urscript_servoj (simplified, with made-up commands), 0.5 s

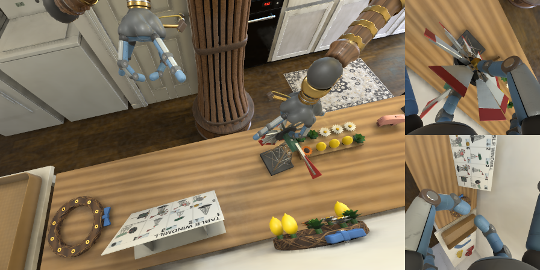R joints 78 80 -70 140 59 -99 102, 606 -401 1350, 62 -19 -76, 45 -71 54, 17, tips 0 -19 163, 146 0 158, 0 18 163, -146 0 157. L joints 23 100 -117 88 102 -61 68, 736 68 1077, 1 -3 -100, -99 -14 -1, 34, tips 0 27 179, 146 0 158, 0 -27 179, -146 0 157. Torso joints 504. Base. Camera 1042 -287 1754, -47 2 -88, 20 97 -9
right: servoj([1.3599, 1.4008, -1.2222, 2.4493, 1.0302, -1.7267, 1.7743])
right: rq_move(232)
right: set_thumb([0.000, -0.019, 0.163])
right: set_index([0.146, 0.000, 0.158])
right: set_middle([0.000, 0.018, 0.163])
right: set_ring([-0.146, 0.000, 0.157])
left: servoj([0.4045, 1.7419, -2.0477, 1.5368, 1.7829, -1.0687, 1.1822])
left: rq_move(211)
left: set_thumb([0.000, 0.027, 0.179])
left: set_index([0.146, 0.000, 0.158])
left: set_middle([0.000, -0.027, 0.179])
left: set_ring([-0.146, 0.000, 0.157])
set_torso([0.504])
set_base([0.000, 0.000, 0.0000])

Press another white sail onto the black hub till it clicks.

right: servoj([1.3582, 1.4020, -1.2199, 2.4504, 1.0322, -1.7280, 1.7759])
right: rq_move(231)
right: set_middle([0.000, 0.018, 0.162])
left: servoj([0.1395, 1.7521, -2.1653, 1.3379, 1.7944, -1.3398, 1.2404])
left: set_index([0.145, 0.000, 0.158])
left: set_ring([-0.145, 0.000, 0.158])
set_base([0.000, 0.000, 0.0003])
